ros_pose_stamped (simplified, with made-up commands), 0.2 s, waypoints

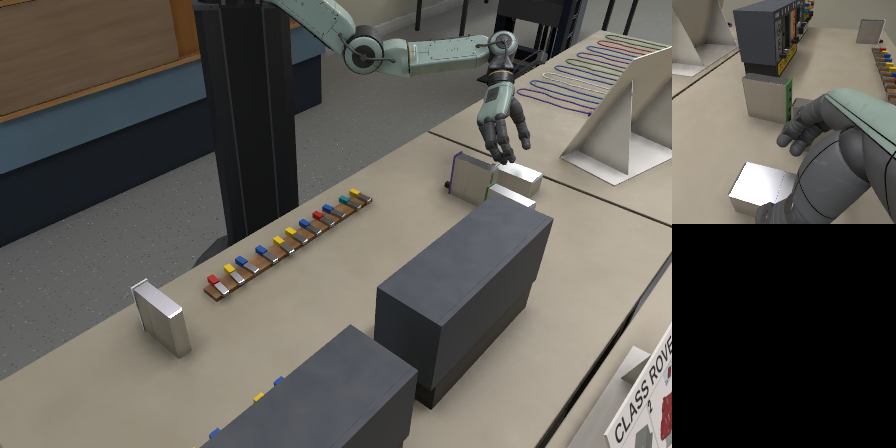R 373 643 97, 45 37 -82, 64 -77 1, 71, tips 19 11 148, 31 101 150, 8 101 150, -14 49 80. Base. Camera 1484 89 754, -79 9 -60, 11 99 0
pose: {position: {x: 0.3732, y: 0.6435, z: 0.0967}, orientation: {x: -0.895, y: -0.328, z: -0.287, w: 0.099}}
gripper: {position: 0.0709}
thumb: {thumb_x: 0.0190, thumb_y: 0.0113, thumb_z: 0.1485}
index: {index_x: 0.0306, index_y: 0.1012, index_z: 0.1502}
middle: {middle_x: 0.0080, middle_y: 0.1013, middle_z: 0.1500}
ring: {ring_x: -0.0137, ring_y: 0.0486, ring_z: 0.0797}
base: {forward: 0.0000, left: 0.0000, turn_left: 0.000}

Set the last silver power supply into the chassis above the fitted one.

pose: {position: {x: 0.3735, y: 0.6433, z: 0.0966}, orientation: {x: -0.895, y: -0.329, z: -0.285, w: 0.100}}
gripper: {position: 0.0712}
thumb: {thumb_x: 0.0191, thumb_y: 0.0110, thumb_z: 0.1485}
index: {index_x: 0.0305, index_y: 0.1015, index_z: 0.1502}
middle: {middle_x: 0.0080, middle_y: 0.1015, middle_z: 0.1500}
ring: {ring_x: -0.0137, ring_y: 0.0489, ring_z: 0.0791}
base: {forward: 0.0003, left: 0.0000, turn_left: 0.000}
